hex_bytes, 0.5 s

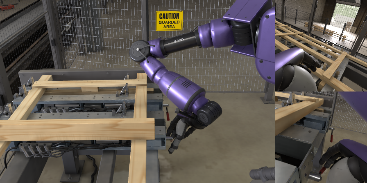R 143 964 1229, -46 89 -4, 6 7 100, 116, tips 26 11 218, 37 153 219, 7 154 219, -22 154 213, -48 156 191. L 235 573 508, -59 64 50, 67 4 74, 168, tips 26 18 216, 37 -182 218, 7 -183 219, -22 -184 213, -49 -181 180. Camera 1615, -2 47 88, 100 4 0

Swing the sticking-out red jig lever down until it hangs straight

7365BD96B8E383088D504800800800800800800800800800800800800800800800800800800800800800000800800800800800800800800800800800800800800800
